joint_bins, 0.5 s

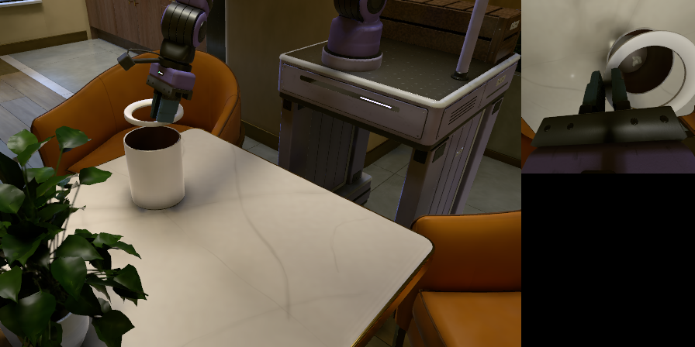R joints 13 47 20 93 142 -25 35, 963 -70 989, 35 -3 -94, -7 -100 0, 13. Camera 1440 648 1378, -63 -57 -53, -69 73 4

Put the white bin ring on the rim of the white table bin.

123 143 120 121 121 138 135 0
